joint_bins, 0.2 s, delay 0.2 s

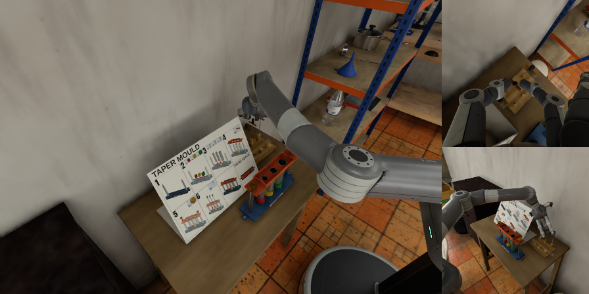R joints -29 85 -89 80 54 69 90, 748 -272 201, 18 -51 -84, -92 -39 4, 17, tips 0 -22 175, 30 124 157, 0 19 178, -30 123 158. Torso joints 818. Base. Camera 529 552 822, 30 -65 -69, -91 -41 -1

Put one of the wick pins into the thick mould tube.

128 129 129 128 129 127 128 32 128 128 128 128 128 128 128 128 128 128 128 128 128 128 128 128
